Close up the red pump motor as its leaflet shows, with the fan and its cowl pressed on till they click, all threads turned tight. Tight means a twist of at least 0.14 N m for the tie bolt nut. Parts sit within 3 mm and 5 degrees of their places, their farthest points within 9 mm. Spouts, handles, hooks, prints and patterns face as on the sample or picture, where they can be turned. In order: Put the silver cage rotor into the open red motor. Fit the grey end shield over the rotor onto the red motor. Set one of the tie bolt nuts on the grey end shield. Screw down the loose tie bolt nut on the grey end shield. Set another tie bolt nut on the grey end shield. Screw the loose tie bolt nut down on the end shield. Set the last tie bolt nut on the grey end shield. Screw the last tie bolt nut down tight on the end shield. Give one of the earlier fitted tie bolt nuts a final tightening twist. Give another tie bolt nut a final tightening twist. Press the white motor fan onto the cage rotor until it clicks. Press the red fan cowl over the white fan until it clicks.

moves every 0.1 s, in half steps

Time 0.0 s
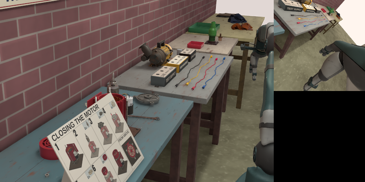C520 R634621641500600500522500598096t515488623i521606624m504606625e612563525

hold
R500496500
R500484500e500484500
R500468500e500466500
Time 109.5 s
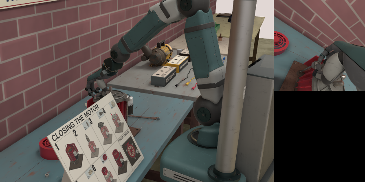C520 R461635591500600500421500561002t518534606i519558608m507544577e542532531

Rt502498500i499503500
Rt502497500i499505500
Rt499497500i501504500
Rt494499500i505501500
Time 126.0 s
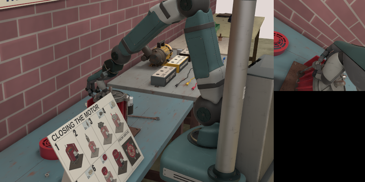C520 R461636591498600502421498562002t518534606i518559608m506543568e542532531

hold
Rm500500497
hold
hold
Rm500501498
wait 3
Ri500499499m500500501
Rt500498500i500504500m500500503
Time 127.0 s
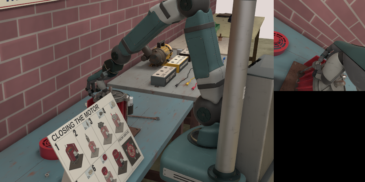C520 R461636591498600502421498562003t518534606i518559608m506544563e542532531

Rt499498500i501505500
Rt496498500i505503500m500500503
Rt492500500i508499500
Rt490502500i509496500m500500502
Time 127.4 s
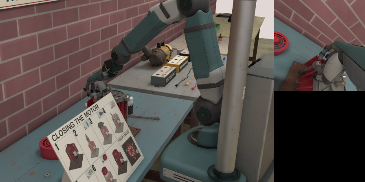C520 R461636591499600502421498562007t513532606i523563608m506544567e542532531

Rt493503500i506496500
Rt498504500i501495500m500500502
Rt502506499i497494499
Rt504508498i495493498
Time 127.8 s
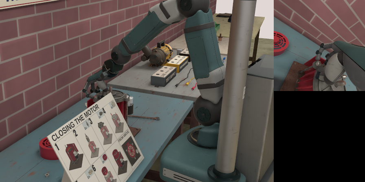C520 R461636591499600502421498562001t508535606i528558608m506544568e542532531

Rt504505499
Rt504504499
Rt505503498m500500501
Rt506503498i497497498
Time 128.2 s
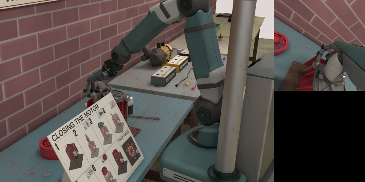C520 R461636591498600502421498562000t510537606i525556608m506544569e542532531

Rt506503497i496497497
Rt507503497i496497497
Ri496496497
Rt506504498
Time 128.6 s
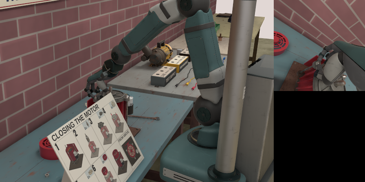C520 R461636591498600502421498562001t515535606i520558608m506544570e542532531

hold
Rt503499500i499501500
Rt502498500i499505500
Rt501497500
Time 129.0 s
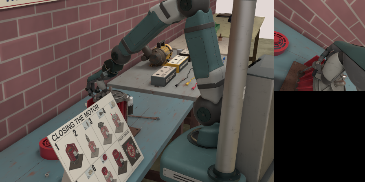C520 R461636591498600502421498562003t518534606i518559608m506544570e542532531

Rt498498500i502504500
Rt493499500i507500500
Rt490501500i510497500
Rt490502500i509496500
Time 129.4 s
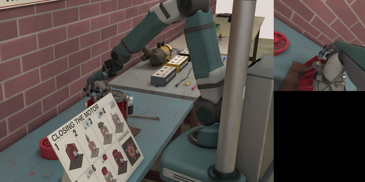C520 R461636591498600502421498562007t514532606i523563608m506544570e542532531

Rt495504499i504495499
Rt500506499i498494498
Rt503508499i495493498
Rt505506499i496494498
